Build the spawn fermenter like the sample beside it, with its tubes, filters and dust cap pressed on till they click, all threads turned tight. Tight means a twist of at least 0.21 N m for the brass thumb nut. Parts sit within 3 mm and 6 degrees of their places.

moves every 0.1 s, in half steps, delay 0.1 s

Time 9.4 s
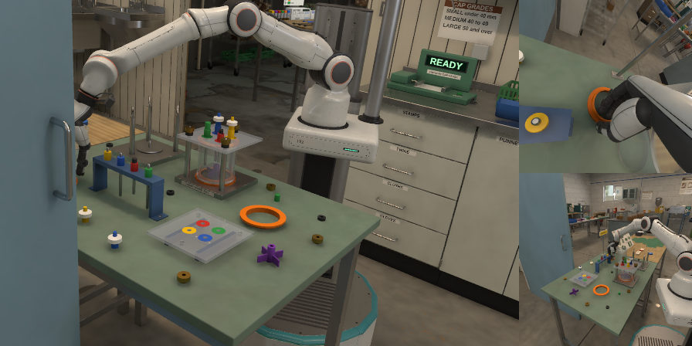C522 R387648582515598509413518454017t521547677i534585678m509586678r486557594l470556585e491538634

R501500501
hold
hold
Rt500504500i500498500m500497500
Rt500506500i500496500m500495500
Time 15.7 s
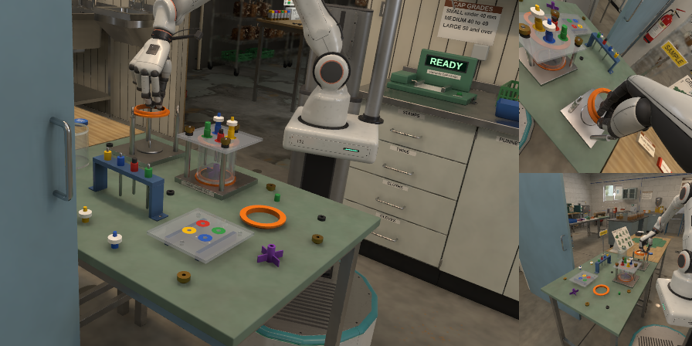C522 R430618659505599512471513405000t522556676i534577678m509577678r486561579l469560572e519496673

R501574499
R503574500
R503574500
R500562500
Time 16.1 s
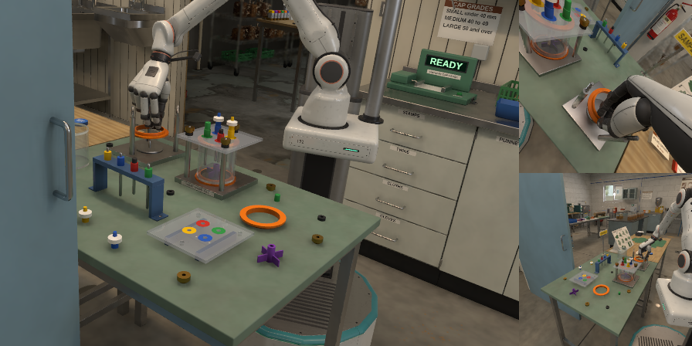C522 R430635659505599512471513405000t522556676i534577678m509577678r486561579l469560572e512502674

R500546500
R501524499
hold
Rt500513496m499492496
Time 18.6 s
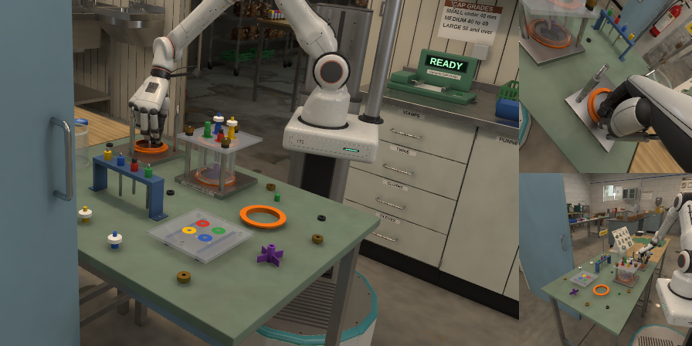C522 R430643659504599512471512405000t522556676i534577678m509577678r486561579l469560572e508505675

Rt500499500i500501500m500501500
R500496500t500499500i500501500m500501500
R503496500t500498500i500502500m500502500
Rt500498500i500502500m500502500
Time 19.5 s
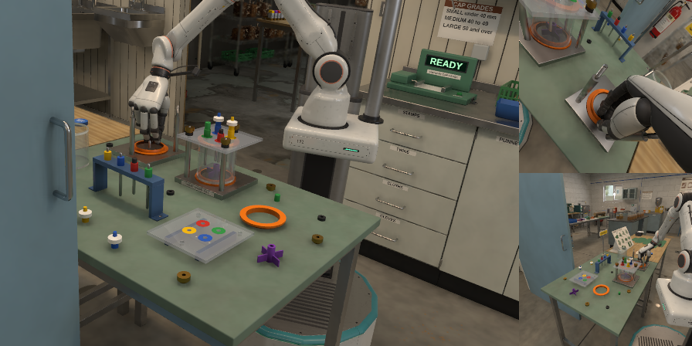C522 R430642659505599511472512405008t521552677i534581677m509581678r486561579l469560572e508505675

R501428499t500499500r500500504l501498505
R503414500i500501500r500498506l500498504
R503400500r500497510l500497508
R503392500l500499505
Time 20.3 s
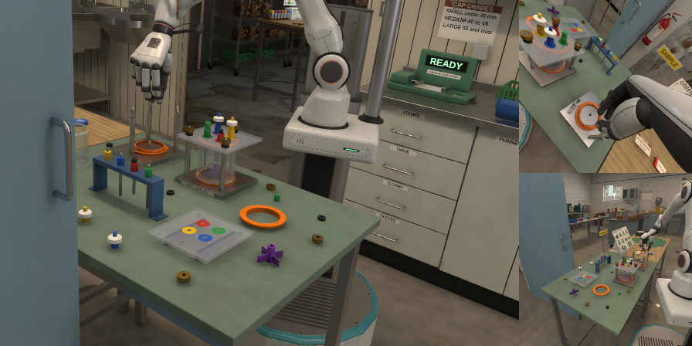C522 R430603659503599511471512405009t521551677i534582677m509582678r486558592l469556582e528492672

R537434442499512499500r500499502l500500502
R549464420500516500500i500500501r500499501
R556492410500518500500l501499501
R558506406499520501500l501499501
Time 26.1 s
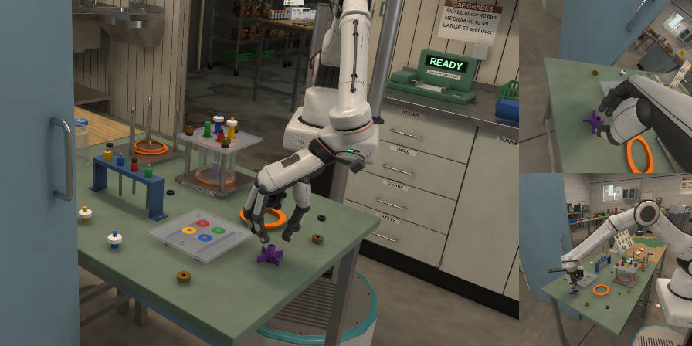C522 R524637503499600501402499480030t521541677i534592678m509592678r486557594l470555585e561514599

R494494500499470499500
R494496500500470500500
R496496501500470500500
R499496501499474499500
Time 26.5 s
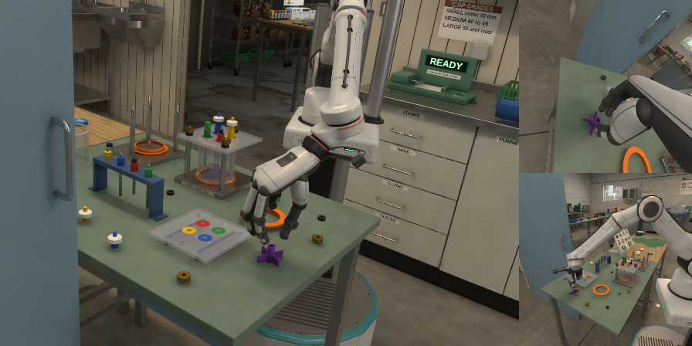C522 R523637502500600501409500459030t521541677i534592678m509592678r486557594l470555585e559510603

R499496501499486499500
hold
hold
hold
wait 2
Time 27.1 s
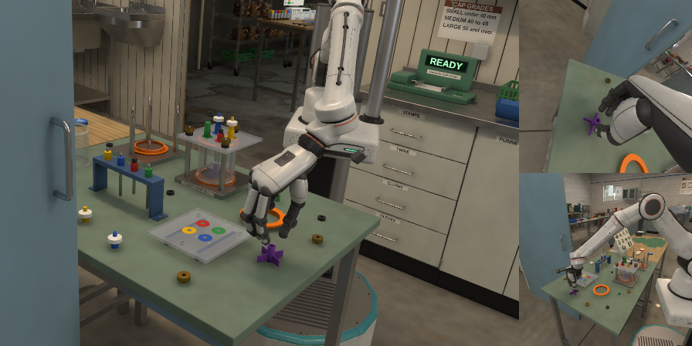C522 R523636502500600501412501453030t521541677i534592678m509592678r486557594l470555585e559509604

hold
R499500501
R499504501
R499508501500498500500
R500508503
R500508503
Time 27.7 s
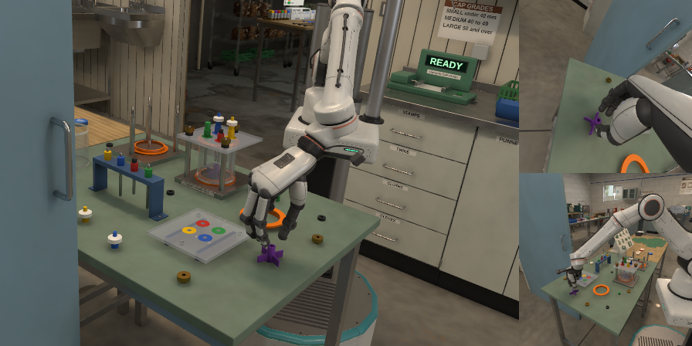C522 R523638502500600501412501452030t521541677i534592678m509592678r486557594l470555585e559510604

R501508501
R500508500
R499508501
R500510503
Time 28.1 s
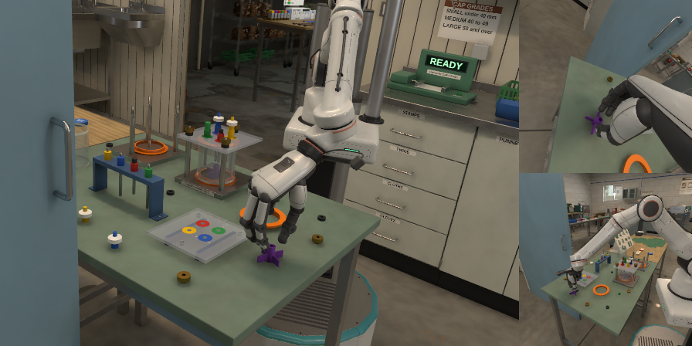C522 R523640502500600501412501452030t521541677i534592678m509592678r486557594l470555585e559511603

R500510503
R500508503
R499508501
R499508501
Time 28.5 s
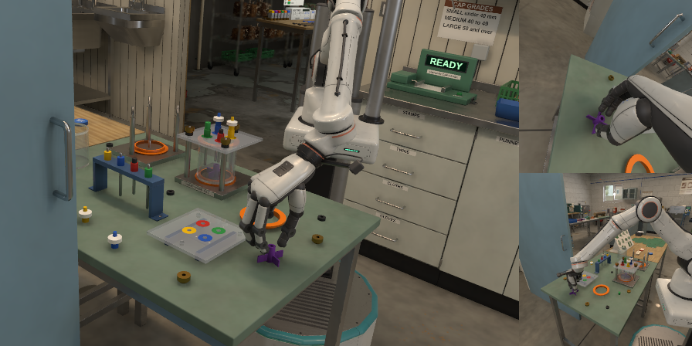C522 R523643502500600501412501452030t521541677i534592678m509592678r486557594l470555585e558512602

hold
hold
Rt500502500i500498500m500499500
Rt500505500i500494500m500495500
Rt500505500i500494500
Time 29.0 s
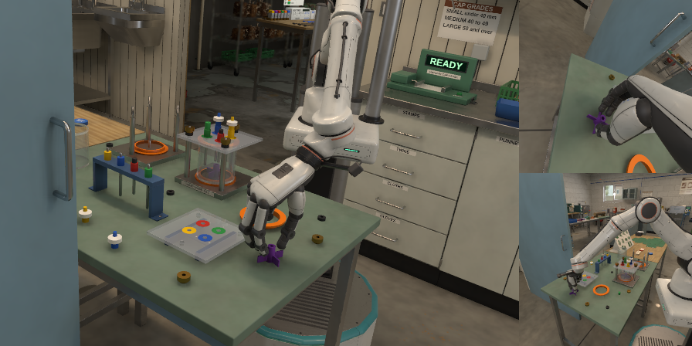C522 R523643502500600501412501452028t521542677i534591678m509592678r486557594l470555585e558512601

Rt500505500i500493500m500495500
Rt500504500i500494500m500495500
Rt500504500i500493499m500495500
Rt500504500i500493499m500495500
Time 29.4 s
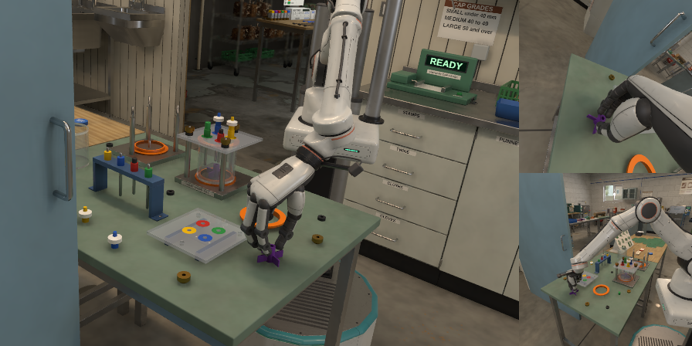C522 R523643502500600501412501452014t521548677i534582679m509585678r486557594l470555585e558512601

Rt500499500i500499500m500495500
Rm500495500
Rm500495500
Rm500498500
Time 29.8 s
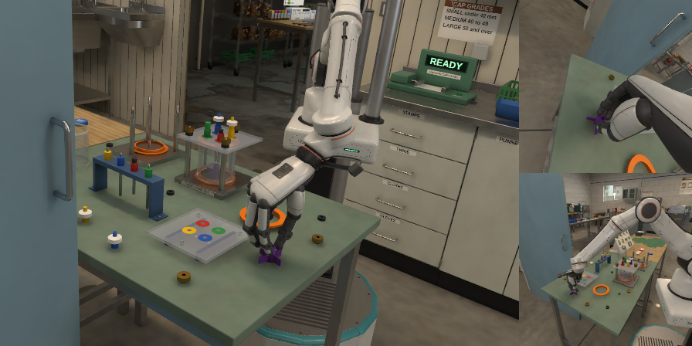C522 R523643502500600501412501452011t521547677i534580678m509579678r486557594l470555585e558512601

Rt501506499i499497499m500499499r500500499l500500499
Rt501509498i499495499r500500496l501500496
Ri499496499m500499499
Ri499495498m499497498r500500496l501501496
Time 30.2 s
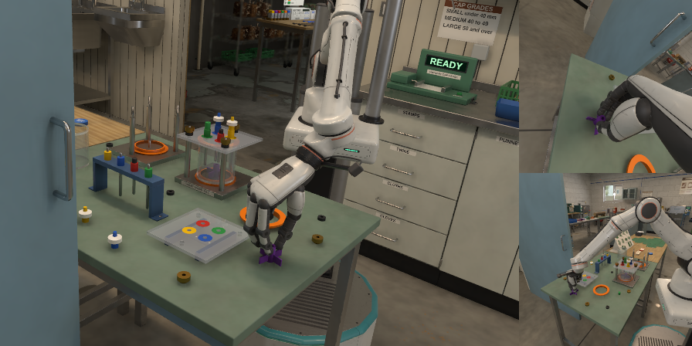C522 R523643502500600501412501452008t521549676i534579679m509578678r486557592l470556582e558512601

Rt501508498r500500496l501501496
Rr500500496
R500498503i499495499m500497499r500501496l500501497
R500484503r500501496l500501497
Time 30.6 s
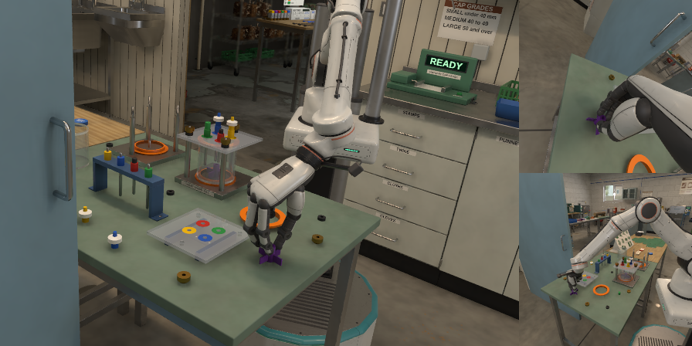C522 R523643502500600501412501452007t521550676i534579678m508577677r486557587l470557578e558512601

R500464503r500501496l500501497
R498442507
R492430515500504500500r499501497l500501498
R480424532500508500500
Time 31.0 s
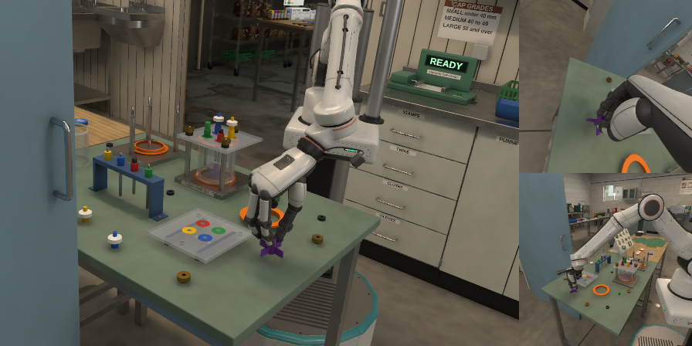C522 R523635503500600501412500453007t521550676i534579679m509577677r486558582l470558574e559507607

R465426551500512500500t501510497i499494497r499502498l500501498
R455442569500514500500t502511497i499493497m500496498
R447456581501518499500t502512496r500502499
R444468587503518500500t502511497i498493498r500502499
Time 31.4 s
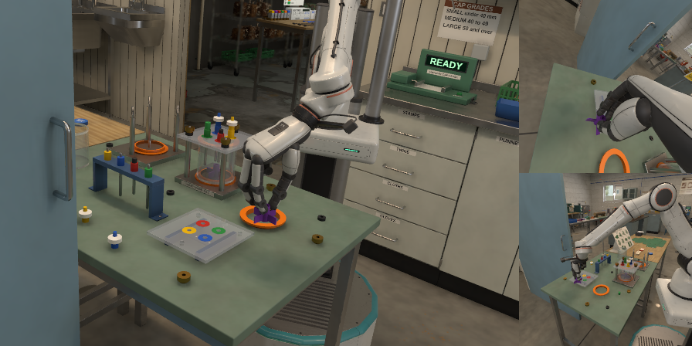C522 R516622512500600500409500460006t520550676i534578678m509577677r486559580l469559572e558499616

R442472588503520500500
R441472589503520500500
R442472588501520501500
R444472587501520501500
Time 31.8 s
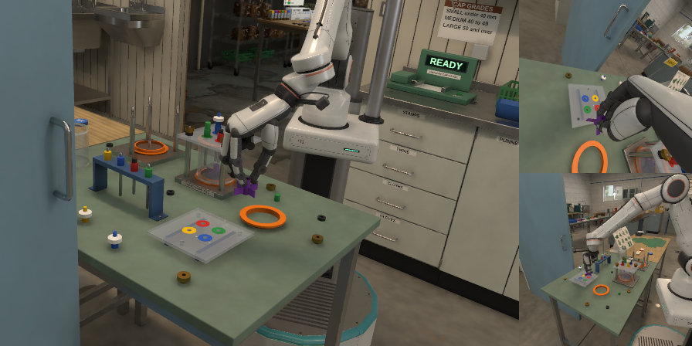C522 R504615531500600500404500473006t520550676i534578678m509577677r486561580l469559572e556493628

R444472587503518500500
R442472588503520500500
R444472587501520501500
R442472588501520501500
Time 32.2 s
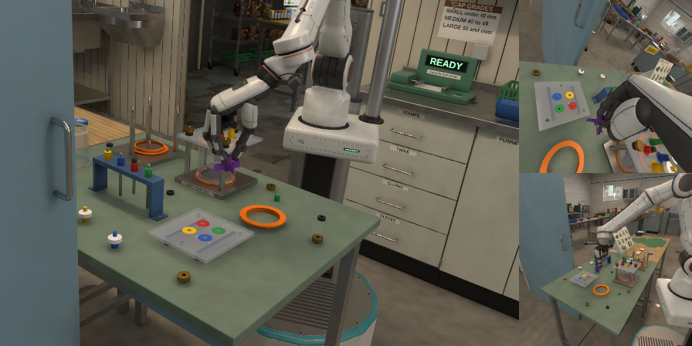C522 R490608551500600500401500489006t520550676i534578678m509577677r486561580l469559572e555487642

R442472588503520500500
R444472587503520500500
R442472588501520501500
R442472588501518501500
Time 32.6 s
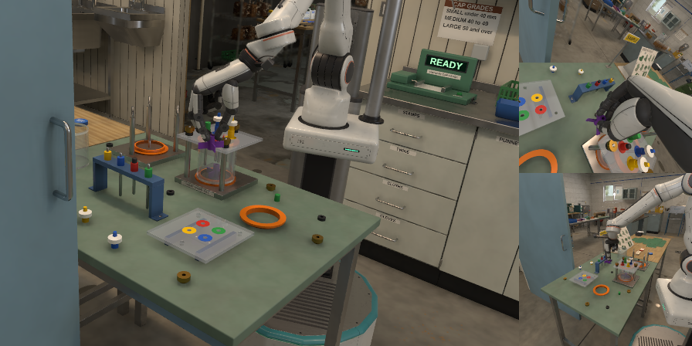C522 R478602570501600500400501503006t520550676i534578678m509577677r486561580l469559572e557485652

R444472587501518501500
R445472585501520501500
R444470587503520500500
R442470588503520500500
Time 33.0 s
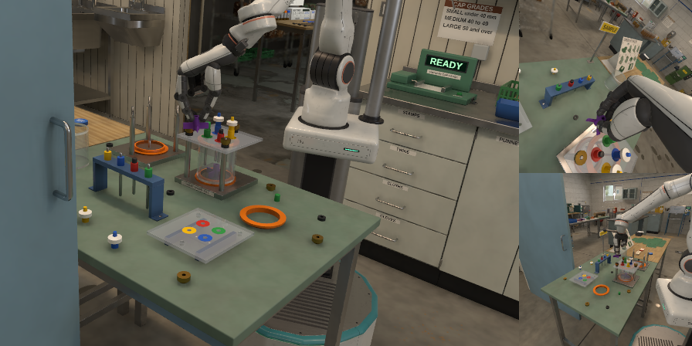C522 R466596589501600499401501517006t520550676i534578678m509577677r486561580l469559572e559484659

R444472587503520503500
R442472585503520503500
R442472585501520501500
R444472587501520501500
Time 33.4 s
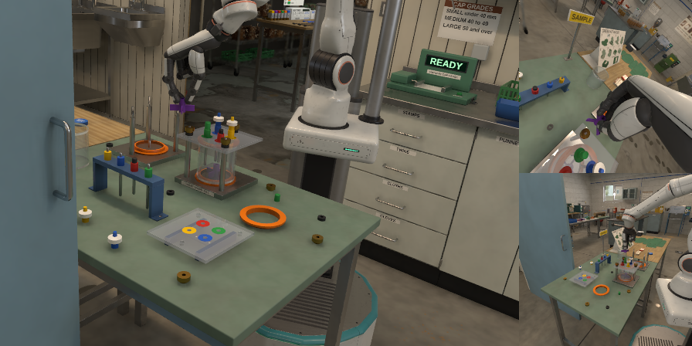C522 R453590607501600500405501531006t520550676i534578678m509577677r486561580l469559572e560483662

R444470587501520501500
R444470587504520502500
R442472585504520502500
R442476585501520501500
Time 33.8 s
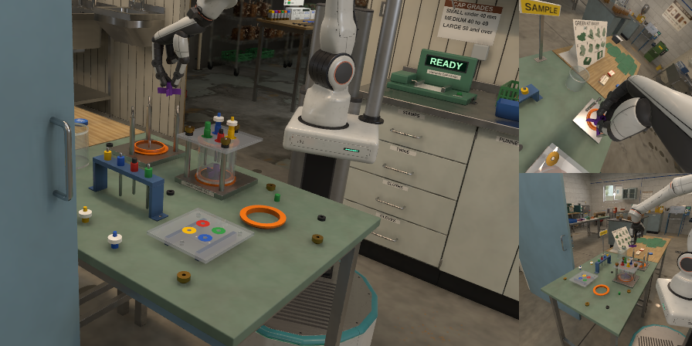C522 R441584626501600500411501545006t520550676i534578678m509577677r486561580l469559572e557484662

R444480587501520501500
R447504581503518503500t503511497i498492497m500496499
R453538570503516503500
R467574547503510500500
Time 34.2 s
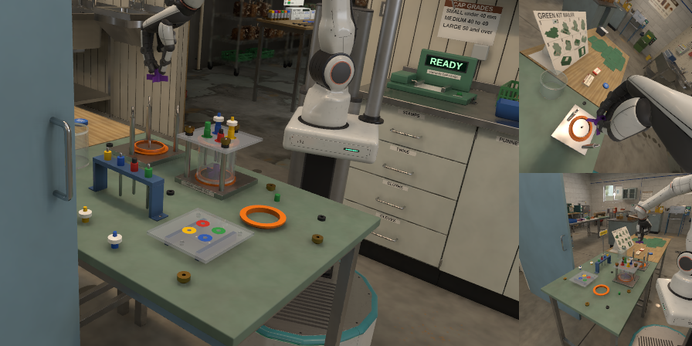C522 R429583644501600499418501557006t520550676i534578678m509577678r486561580l469559572e550485662

R483594523501506501500
R495604507503502503500
R500604500
R501608499
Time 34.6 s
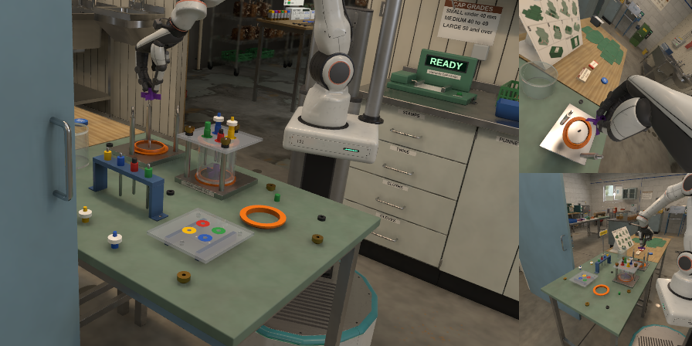C522 R426603649501600500420501560006t521550676i534578678m509577678r486561580l469559572e540487659

R500606497
R503596497
R503580497
R501550499
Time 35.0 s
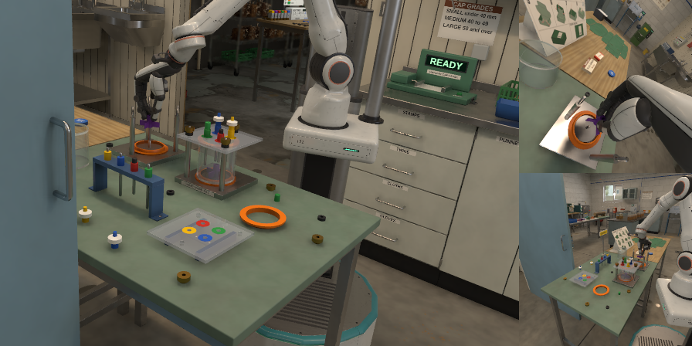C522 R426623649501600500420501560006t521550676i534578678m509577678r486561580l469559572e531491656

R501520499
hold
Rt503507498i498494498m500498499
hold
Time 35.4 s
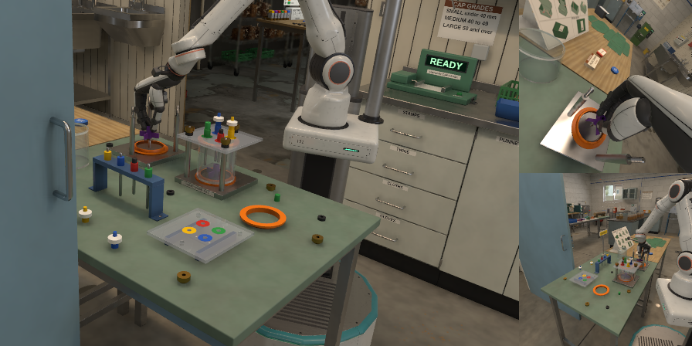C522 R426630649501600500420500560006t521550676i534578678m509577678r486561580l469559572e527493655

hold
Rt502508498
hold
hold
hold
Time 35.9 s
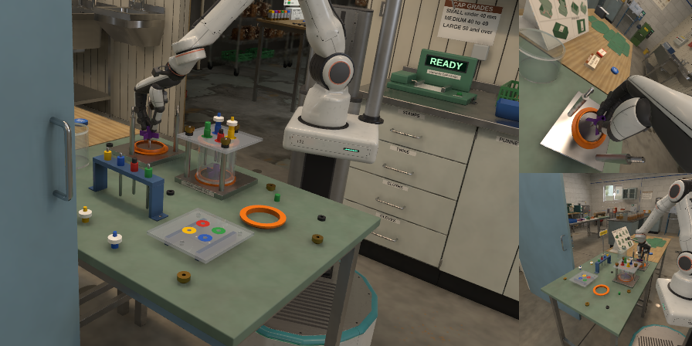C522 R426630649501600500420500560007t521550676i533579678m509577678r486561580l469559572e527493655

hold
R504498499
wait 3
R501500499500502500500
R503500500499508501500
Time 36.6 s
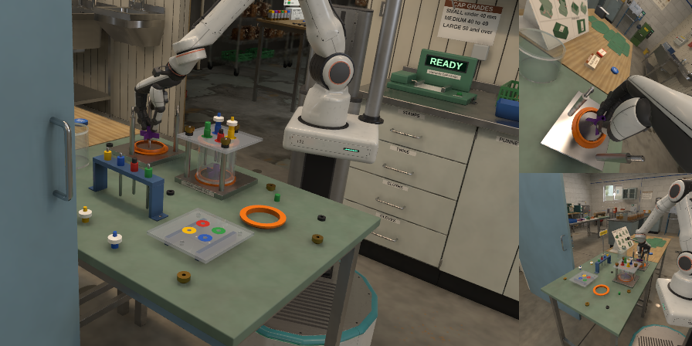C522 R426630648501600500420500560007t521550676i533579678m509577678r486561580l469559572e527493655

R503500500499512501500
R503500500499512501500
R503500500500512500500
R504500502501514501500
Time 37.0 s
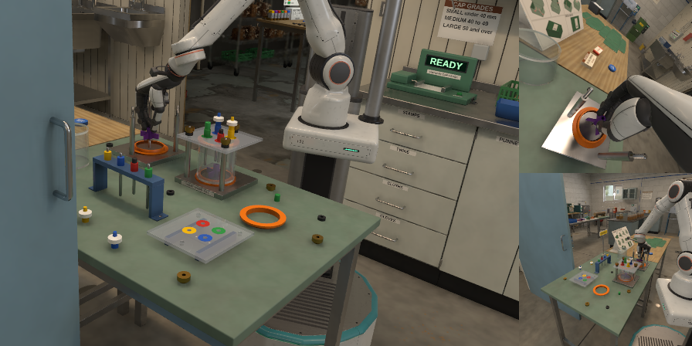C522 R426630648500600499424500565007t521550676i533579678m509577678r486561580l469559572e526493654

R504500499500512503500
R504500499499512501500
R504500502500514500500
R504502502500514500500
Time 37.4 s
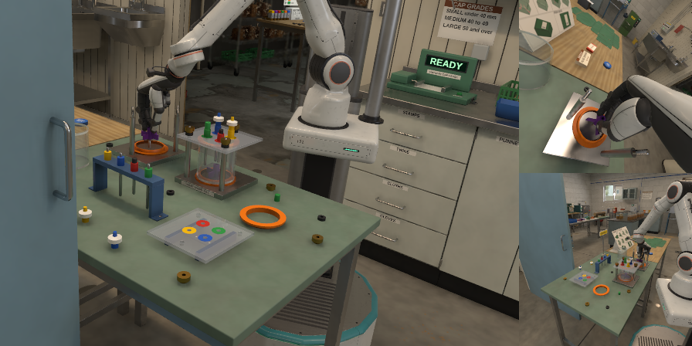C522 R427630648498600499431499572007t521550676i533579678m509577678r486561580l469559572e525494653

R503502500500510500500
R503502500500506500500t501508498
R501504501i499494498
R500504500
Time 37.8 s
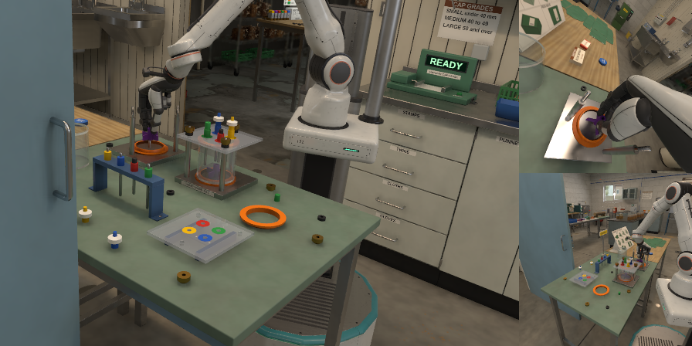C522 R427631649498600499437499578007t521550676i533579678m509577678r486561580l469559572e524495652

R501504499
R503502500
R503504500
R501506501
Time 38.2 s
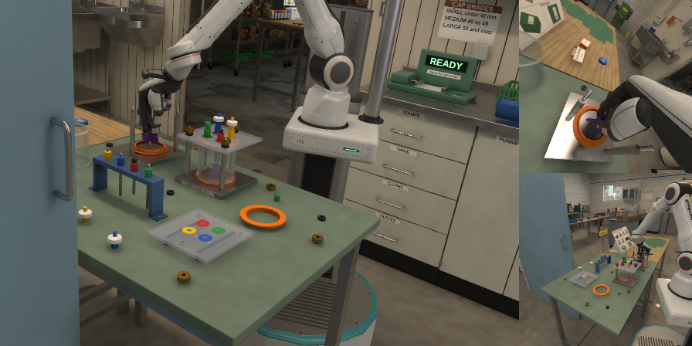C522 R427632649498600499437499578007t521550676i534579678m509577678r486561580l469559572e523496651

R501510499
R501510499
R503510500
R501508501
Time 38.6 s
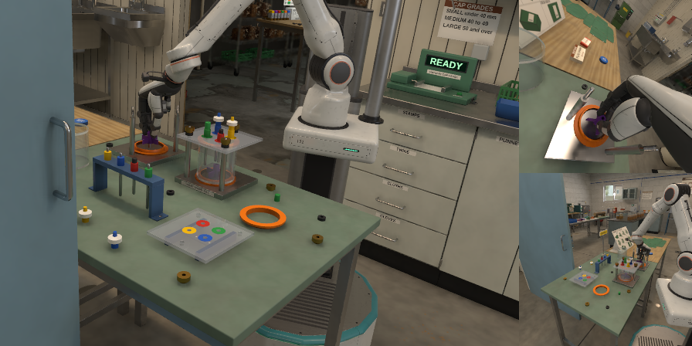C522 R427635648498600500437499578007t521550676i534579678m509577678r486561580l469559572e521497651

R501510501499500501500
R503510500
R503508500
R501504499
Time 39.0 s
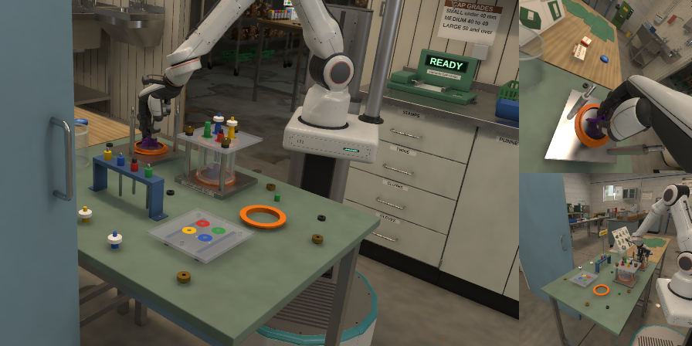C522 R427637649498600499437500578007t521550676i534579678m509577678r486561580l469559572e520497651

R501502499
R503502500
hold
R501502501
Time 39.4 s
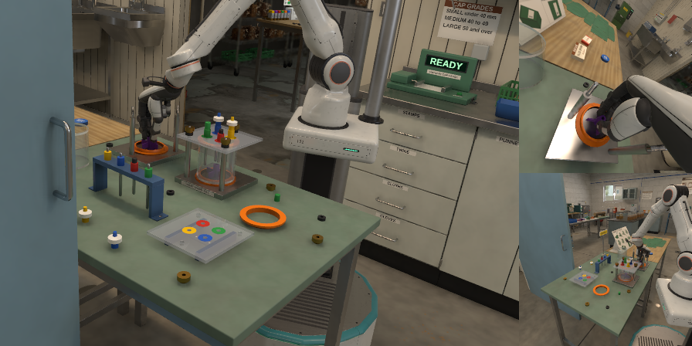C522 R427638648498600499437500578007t521550676i534579678m509577678r486561580l469559572e520498650

hold
R503498500
R503498500t501509497i499493497
hold
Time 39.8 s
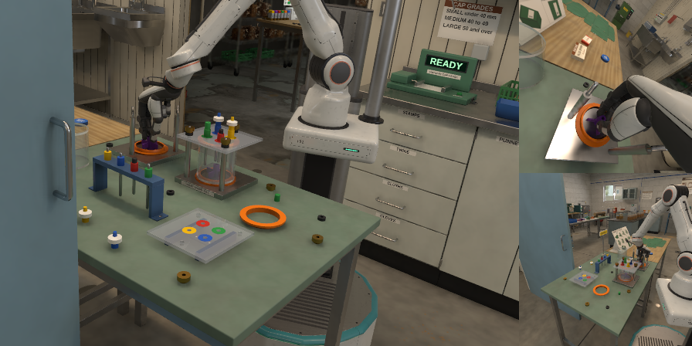C522 R427638649498600499437500578007t521550676i534578678m509577678r486561580l469559572e520498650

hold
Rt502509498i498494498
hold
Rt502508498i498495498
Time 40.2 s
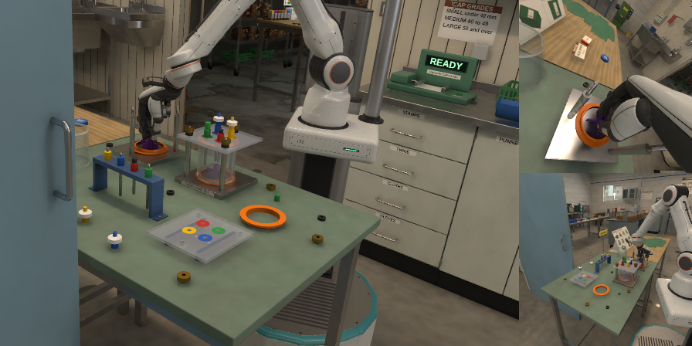C522 R427638649498600499437500578007t520550676i534578678m509577678r486561580l469559572e520498650

Rt501503499i500498499m500499500
R501496499t500499500i501500500m500501500
Rt500499500i500501500
R501496501t500498500i500501500m500502500
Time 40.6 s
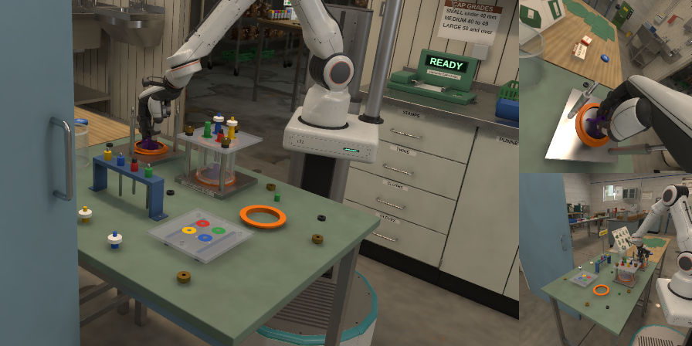C522 R427638648498600499437500578009t520548676i535579678m509578678r486561580l469559572e520498650

R501496501t500498500i500502500m500503500
Rt500496500i500505500m500506500r500500501l500500501
Rt501495500i500509500m500509500r500497504l500499502
Rt501497500i499507500r500497509l501497507
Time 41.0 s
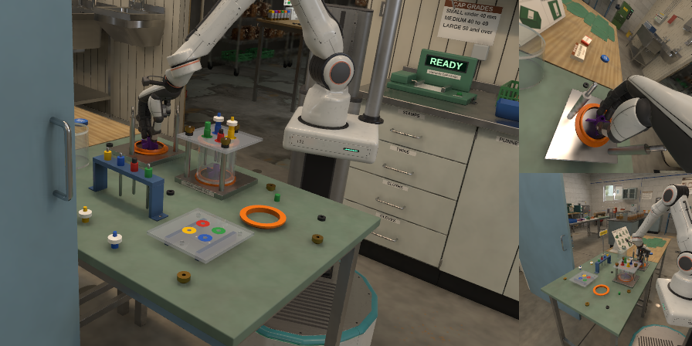C522 R427637649498600499437500578017t520545676i534583678m509583678r486560580l469559572e520497651

Rt501500500r500500506l502496507
Rt501504500i500496500m500497500r500499510l501498510
R503500500t500506500i500495500m500495500
R503502500t500505500i500495500m500495500
